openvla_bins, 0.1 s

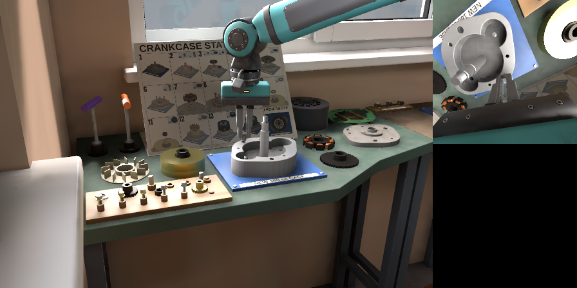R 67 -29 964, 1 93 36, -100 0 2, 9. Base. Camera 396, -1 -93 -36

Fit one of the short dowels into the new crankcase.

128 132 129 128 128 128 1 128 128 128
